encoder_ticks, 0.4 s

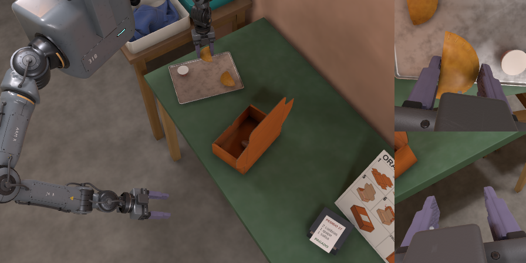R joints 67 65 -129 105 26 -1 64, 458 -234 189, 63 60 -50, 69 -72 0, 60. L joints 18 97 -97 120 -3 -16 47, 118 449 114, 12 -12 -98, -69 -72 0, 49. Torso joints 586. Base. Camera 980 -588 1618, -36 39 -85, 80 60 -7
2807,2783,581,3246,2344,2031,2777,60,2248,3154,942,3414,2009,1868,2584,49,586,0,0,2048

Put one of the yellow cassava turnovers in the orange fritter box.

2806,2783,580,3247,2344,2031,2777,60,2327,3099,1056,3381,1814,1878,2789,47,586,0,0,2048
